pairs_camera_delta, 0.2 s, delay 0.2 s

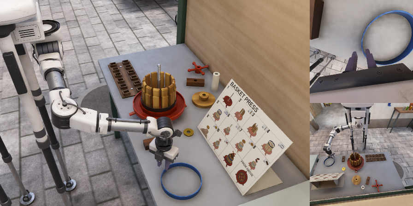R 36 261 1250, 0 76 65, 85 34 -40, 26. Base. Camera 1798, -1 -77 -64

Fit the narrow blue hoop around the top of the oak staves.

position x=+1 y=+2 z=+2 rotation rx=-0.1 ry=+0.1 rz=-0.1
